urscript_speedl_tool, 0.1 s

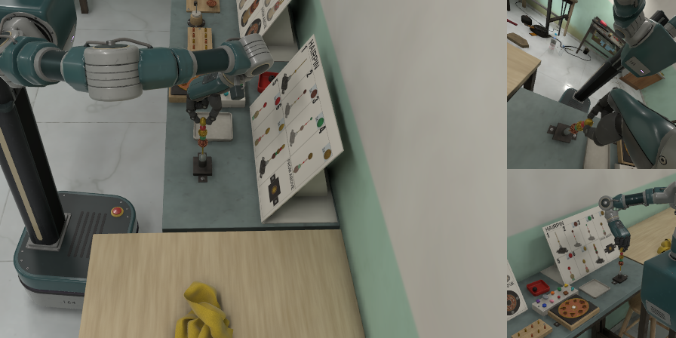R -49 893 939, 0 100 -2, -99 0 13, 4, tips 14 33 124, 16 60 124, 6 45 62, -10 43 56, -22 42 51. Base. Camera 1069, 6 75 66, 100 -8 0

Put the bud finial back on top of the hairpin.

speedl(in_tool([0.000, 0.000, 0.000, -0.01, 0.02, 2.08]), a=5)
rq_move(255)
set_thumb([0.000, 0.000, 0.000])
set_index([0.000, 0.000, 0.000])
set_middle([0.000, 0.000, 0.000])
set_ring([0.000, 0.000, 0.000])
set_little([0.000, 0.000, 0.000])
set_base([0.000, 0.000, 0.00])
